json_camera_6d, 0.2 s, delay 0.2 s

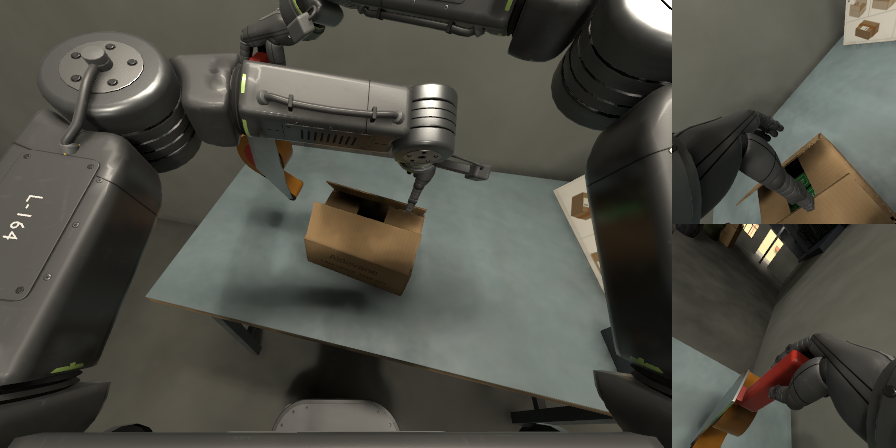R -123 -235 422, -23 53 82, -89 -46 4, 16, tips 12 23 104, 24 50 105, 5 52 105, -9 36 47, -18 35 43. L 151 -65 471, 1 63 78, -40 72 -57, 81, tips 13 11 103, 18 -89 104, 3 -90 105, -11 -90 103, -23 -88 85. Base. Head 0 50. Camera 575, 0 -64 -77
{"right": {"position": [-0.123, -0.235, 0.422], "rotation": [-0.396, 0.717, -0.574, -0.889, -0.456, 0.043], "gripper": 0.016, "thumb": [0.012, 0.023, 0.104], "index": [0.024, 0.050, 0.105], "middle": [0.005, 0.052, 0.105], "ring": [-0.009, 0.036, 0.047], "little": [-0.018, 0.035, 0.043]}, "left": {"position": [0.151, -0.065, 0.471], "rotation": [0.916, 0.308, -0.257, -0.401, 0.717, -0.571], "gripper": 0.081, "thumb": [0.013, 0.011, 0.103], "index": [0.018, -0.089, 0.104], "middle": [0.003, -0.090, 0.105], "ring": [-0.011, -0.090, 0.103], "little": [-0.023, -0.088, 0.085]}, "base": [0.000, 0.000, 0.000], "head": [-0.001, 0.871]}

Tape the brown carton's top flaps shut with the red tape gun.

{"right": {"position": [-0.123, -0.209, 0.452], "rotation": [-0.396, 0.718, -0.573, -0.888, -0.459, 0.040], "gripper": 0.001, "thumb": [0.020, 0.062, 0.084], "index": [0.016, 0.032, 0.096], "middle": [0.004, 0.033, 0.094], "ring": [-0.009, 0.036, 0.047], "little": [-0.018, 0.034, 0.043]}, "left": {"position": [0.152, -0.039, 0.502], "rotation": [0.916, 0.308, -0.256, -0.401, 0.717, -0.570], "gripper": 0.081, "thumb": [0.013, 0.011, 0.103], "index": [0.017, -0.089, 0.104], "middle": [0.004, -0.089, 0.105], "ring": [-0.011, -0.089, 0.102], "little": [-0.023, -0.088, 0.086]}, "base": [0.000, 0.000, 0.000], "head": [-0.001, 0.871]}
